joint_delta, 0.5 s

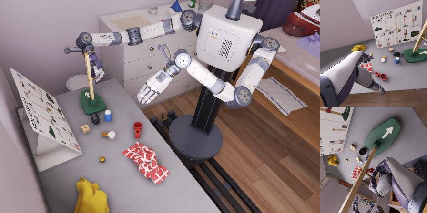R joints 42 53 -13 60 101 -93 105, 612 -429 188, 41 91 0, -1 0 -100, 0, tips 18 35 106, 19 52 108, 6 44 65, -10 41 59, -22 41 53. L joints 70 1 -55 85 40 -86 62, 595 -139 247, -6 -33 -94, -99 16 0, 96, tips 15 12 123, 21 -106 124, 4 -106 125, -13 -107 122, -28 -104 102. Torso joints 696. Base. Camera 1312 289 991, -64 -32 -70, -53 84 10

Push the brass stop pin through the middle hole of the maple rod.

R546482481443480487477500t501505498i501496498m500501499r500502498l500500499 B500500500
